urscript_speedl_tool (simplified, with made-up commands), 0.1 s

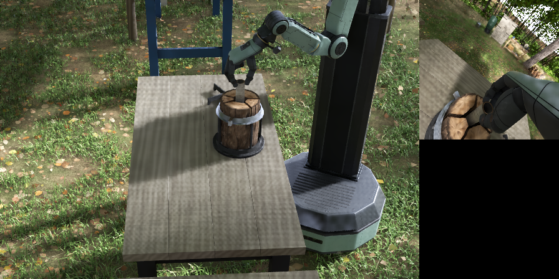R 116 1121 1912, -2 100 3, -100 -2 -9, 25, tips 20 30 149, 31 74 151, 8 74 150, -14 52 67. Base. Camera 1412, 0 59 81, 100 0 0

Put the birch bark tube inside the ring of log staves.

speedl(in_tool([0.004, 0.000, 0.108, 0.00, 0.00, 0.00]), a=5)
rq_move(233)
set_thumb([0.000, 0.000, 0.000])
set_index([0.000, 0.000, 0.000])
set_middle([0.000, 0.000, 0.000])
set_ring([0.000, 0.000, 0.000])
set_base([0.000, 0.000, 0.00])
